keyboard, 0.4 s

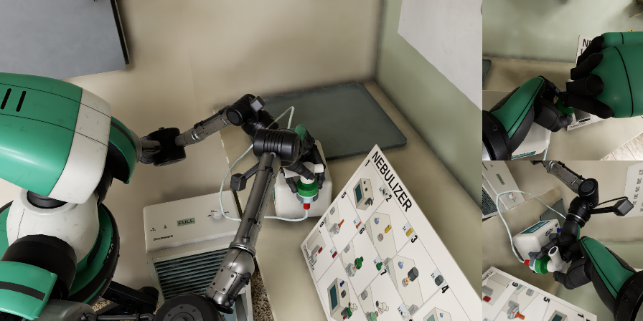R 92 672 777, 55 82 17, -28 0 96, 12, tips 17 28 124, 15 65 126, 6 45 63, -10 43 56, -22 42 51. L 94 723 782, 13 60 -79, -98 -1 -17, 24, tips 15 -20 124, 14 -73 125, 6 -45 63, -10 -43 56, -22 -41 51. Base. Camera 867, -4 64 77, 100 7 0

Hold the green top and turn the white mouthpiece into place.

R> z4 thumb 1 -18 5 index -2 20 6 ring 0 -1 0 L> x15
